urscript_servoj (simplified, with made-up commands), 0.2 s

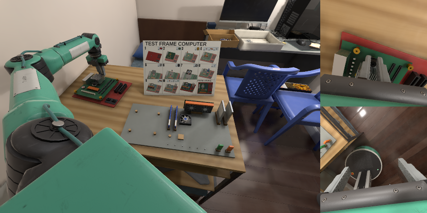R joints 113 56 -91 124 -69 98 -111, 442 -235 284, 0 0 -100, 0 -100 0, 110. L joints 57 81 -62 55 88 -84 3, 462 831 59, 0 0 -100, 51 -86 0, 14. Torso joints 604. Base. Head 40 47. Camera 115 53 574, 52 44 -73, 64 -77 0
right: servoj([1.9742, 0.9819, -1.5923, 2.1644, -1.2076, 1.7025, -1.9372])
right: rq_move(0)
left: servoj([1.0016, 1.4157, -1.0758, 0.9586, 1.5390, -1.4644, 0.0602])
left: rq_move(222)
set_torso([0.604])
set_base([0.000, 0.000, 0.0000])
set_head([0.6970, 0.8218])

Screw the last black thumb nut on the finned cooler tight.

left: servoj([0.9885, 1.4167, -1.0596, 0.9728, 1.5351, -1.4662, -0.4022])
left: rq_move(232)
